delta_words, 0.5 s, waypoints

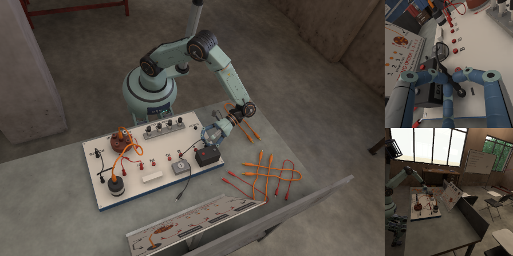R 154 970 668, -73 40 -56, 2 82 57, 8, tips 0 -11 131, 13 8 132, -10 4 131. Base. Camera 1047, 8 79 61, 99 -10 0

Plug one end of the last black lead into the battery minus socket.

R left 1 down 3 near 4 tipleft 1 close 8t500501499i492496495m506500497 B500500500
